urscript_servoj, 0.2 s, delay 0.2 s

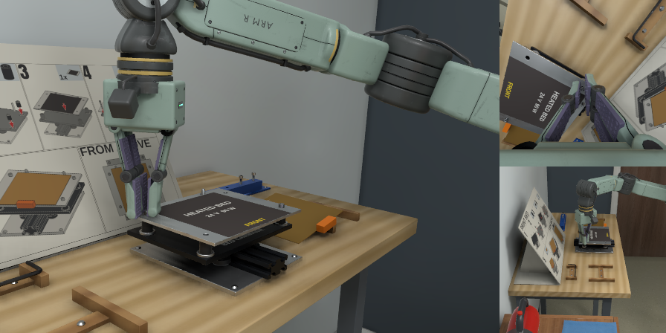R joints -42 105 -87 56 -79 102 -60, 434 611 83, 0 0 -100, 35 94 0, 7. Torso joints 585. Base. Camera -159 628 259, 95 -24 -21, -23 -97 5
servoj([-0.7393, 1.8406, -1.5117, 0.9731, -1.3791, 1.7732, -1.0481])
rq_move(240)
set_torso([0.585])
set_base([0.000, 0.000, 0.0000])

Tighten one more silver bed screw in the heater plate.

servoj([-0.7471, 1.8513, -1.5365, 0.9544, -1.3602, 1.7584, -0.5668])
rq_move(255)
